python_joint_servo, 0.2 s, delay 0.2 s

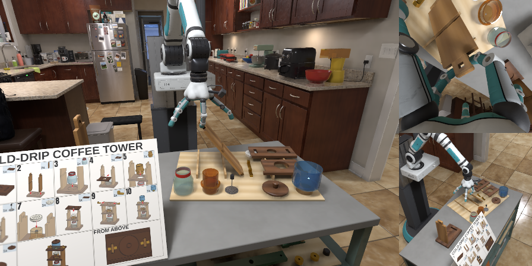R joints -3 30 104 0 46 107, 589 32 225, 0 -1 -100, -23 -97 1, 158, tips 0 -118 127, 25 -9 148, 69 95 129, -69 95 129, -25 -9 148. Torso joints 776. Base. Camera 1380 -133 502, -91 19 -37, 21 98 -2
arm.servo_j([-0.061, 0.520, 1.817, -0.008, 0.800, 1.870])
arm.gripper.move(0.158)
arm.move_thumb(0.000, -0.118, 0.127)
arm.move_index(0.025, -0.009, 0.148)
arm.move_middle(0.069, 0.095, 0.129)
arm.move_ring(-0.069, 0.095, 0.129)
arm.move_little(-0.025, -0.009, 0.148)
torso.move(0.776)
base.move(0.000, 0.000, 0.000)

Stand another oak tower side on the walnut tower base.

arm.servo_j([-0.208, 0.529, 1.681, -0.002, 0.930, 2.012])
arm.move_index(0.010, -0.009, 0.142)
arm.move_middle(0.068, 0.094, 0.130)
arm.move_little(-0.011, -0.008, 0.142)
